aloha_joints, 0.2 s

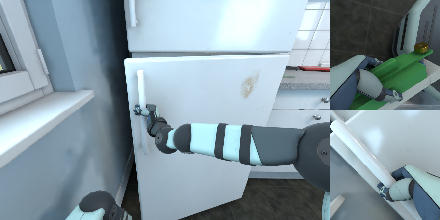R joints 136 6 51 90 11 37 61, 635 106 910, 45 89 4, 89 -45 -1, 0, tips 13 43 101, 18 47 105, 4 35 102, -11 39 101. L joints 88 -9 2 77 -2 -41 -21, 324 144 320, -84 32 -44, -30 41 86, 62, tips 12 -5 106, 18 -82 106, 3 -77 106, -11 -77 103. Torso joints 367. Base. Head 0 25. Camera 148 2 1133, 90 0 -43, 0 -100 0
[1.544, -0.160, 0.039, 1.337, -0.033, -0.709, -0.369, 0.77, 0.012, -0.005, 0.106, 0.018, -0.082, 0.106, 0.003, -0.077, 0.106, -0.011, -0.077, 0.103, 2.366, 0.105, 0.884, 1.579, 0.195, 0.649, 1.070, 0.00, 0.013, 0.043, 0.101, 0.018, 0.047, 0.105, 0.004, 0.035, 0.102, -0.011, 0.039, 0.101, 0.367, 0.000, 0.000, 0.000, 0.000, 0.435]

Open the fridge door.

[1.548, -0.163, 0.040, 1.340, -0.031, -0.710, -0.366, 0.59, 0.015, -0.038, 0.101, 0.017, -0.067, 0.108, 0.004, -0.061, 0.104, -0.010, -0.069, 0.103, 2.464, 0.274, 0.809, 1.789, -0.056, 0.580, 0.921, 0.00, 0.015, 0.051, 0.097, 0.017, 0.037, 0.101, 0.004, 0.036, 0.102, -0.011, 0.038, 0.101, 0.367, 0.000, 0.000, 0.000, 0.000, 0.435]
